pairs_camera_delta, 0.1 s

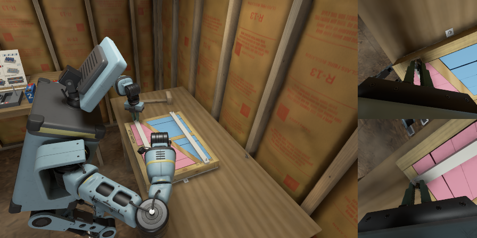R -86 255 937, -4 80 60, -5 -60 80, 14. L -275 -1 1274, -3 81 59, 97 16 -16, 14. Base. Camera 843, 4 -81 -59

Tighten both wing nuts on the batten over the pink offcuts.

R: position x=+0 y=+1 z=-1 rotation rx=-0.2 ry=+0.4 rz=+0.3 grip=-6 | L: position x=+0 y=-1 z=+1 rotation rx=+0.0 ry=+0.5 rz=+0.4 grip=-6 | base forward=+0 left=+0 turn_left=+0.0
